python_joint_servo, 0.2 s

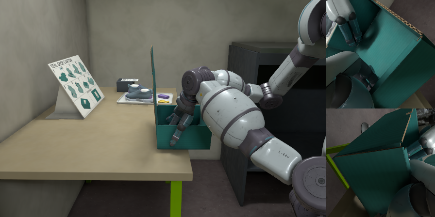R joints 39 37 -15 115 61 -64 -81, 689 -205 808, 66 -1 -75, -5 100 -6, 3, tips 21 46 153, 30 69 152, 6 69 153. L joints 59 27 -40 113 41 -83 -41, 672 37 815, 38 24 -89, -13 97 20, 36, tips 22 -33 153, 30 -92 154, 6 -87 154. Torso joints 433. Base. Camera 636 969 1217, 7 -95 -29, -100 -8 1
right.servo_j([0.677, 0.653, -0.262, 2.000, 1.062, -1.109, -1.421])
right.gripper.move(0.003)
right.move_thumb(0.021, 0.046, 0.153)
right.move_index(0.030, 0.069, 0.152)
right.move_middle(0.006, 0.069, 0.153)
left.servo_j([1.027, 0.464, -0.706, 1.980, 0.713, -1.447, -0.722])
left.gripper.move(0.036)
left.move_thumb(0.022, -0.033, 0.153)
left.move_index(0.030, -0.092, 0.154)
left.move_middle(0.006, -0.087, 0.154)
torso.move(0.433)
base.move(0.000, 0.000, 0.000)

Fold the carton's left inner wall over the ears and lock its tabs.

right.servo_j([0.671, 0.649, -0.262, 1.982, 1.078, -1.090, -1.451])
right.gripper.move(0.000)
right.move_thumb(0.026, 0.081, 0.137)
right.move_index(0.029, 0.055, 0.146)
right.move_middle(0.007, 0.059, 0.149)
left.servo_j([1.000, 0.476, -0.675, 1.981, 0.741, -1.396, -0.730])
left.gripper.move(0.028)
left.move_thumb(0.022, -0.038, 0.152)
left.move_index(0.030, -0.088, 0.154)
left.move_middle(0.006, -0.083, 0.154)
